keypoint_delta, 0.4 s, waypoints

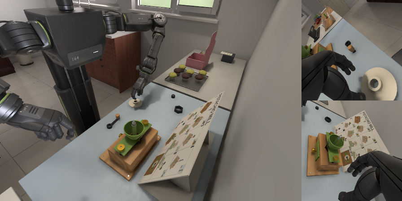R -238 318 241, 0 100 0, 97 0 24, 41, tips 13 13 104, 20 66 105, 5 66 105, -9 34 55, -18 33 50. L -60 513 703, -1 100 0, 55 0 83, 46, tips 13 -10 104, 20 -69 105, 5 -69 105, -8 -34 55, -18 -32 50. Base. Camera 591, 2 62 79, 100 -4 0

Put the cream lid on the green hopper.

R500501499498499500498499501t500500500i500500500r500500500l500500500 L485555509503500505498500497t500500500i500500500m500500500r500500500l500500500 B500500500
